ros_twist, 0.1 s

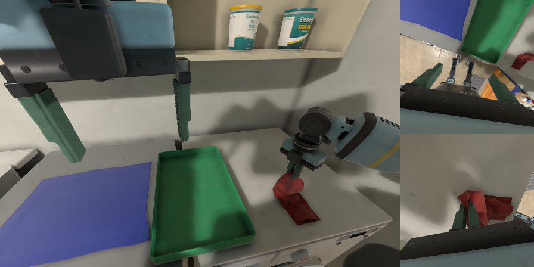R 432 -445 905, -5 0 -100, -98 -17 5, 7. L 366 4 1205, 0 0 -100, 0 -100 0, 110. Base. Head -18 33. Camera 208 -28 1304, 79 -26 -55, -32 -95 0

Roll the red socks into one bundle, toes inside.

right_twist: {linear: {x: -0.110, y: 0.046, z: 0.105}, angular: {x: -0.08, y: -0.46, z: -0.87}}
right_gripper: {position: 0.004}
left_twist: {linear: {x: 0.000, y: 0.000, z: 0.000}, angular: {x: 0.00, y: 0.00, z: 0.00}}
left_gripper: {position: 0.110}
cmd_vel: {linear: {x: 0.000, y: 0.000}, angular: {z: 0.00}}
head: {pan: 0.00, tilt: 0.00}
